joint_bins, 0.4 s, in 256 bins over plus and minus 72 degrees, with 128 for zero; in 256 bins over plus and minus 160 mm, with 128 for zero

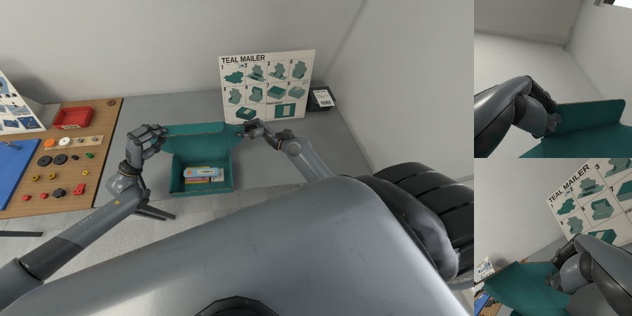R joints -30 25 -6 133 69 -31 37, 443 -152 971, 26 94 -22, 96 -28 -8, 0, tips 16 39 123, 24 53 124, 6 52 125, -13 51 121. L joints 11 63 -57 112 39 57 14, 470 97 1047, 45 -89 -9, -16 2 -99, 0, tips 21 -42 121, 24 -56 126, 6 -52 125, -12 -46 119. Torso joints 724. Base. Head -20 63. Camera 109 -22 1458, 43 -16 -89, -34 -94 0

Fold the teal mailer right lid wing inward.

142 135 131 117 146 120 121 0 128 128 128 128 128 128 128 128 128 128 128 128 128 128 128 128 128 128 128 0 127 128 128 128 128 128 128 128 127 128 125 129 128 128 128 128 128 128
